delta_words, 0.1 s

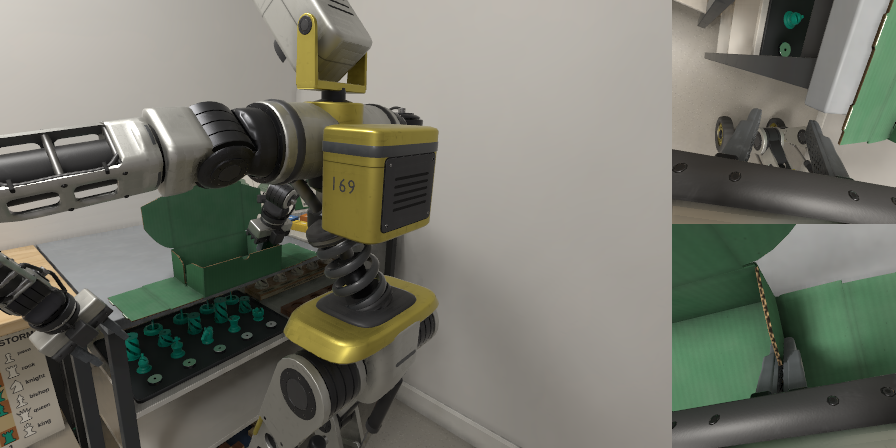R -198 395 1000, -32 90 29, 68 0 74, 2. L -426 451 639, 23 82 52, 56 -55 62, 50. Base. Camera 1217, 1 29 96, 100 -3 0

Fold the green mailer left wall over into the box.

R right 1 down 6 tipaway 0 close 2 L right 19 up 2 away 22 tipaway 2 tipright 2 B500500500
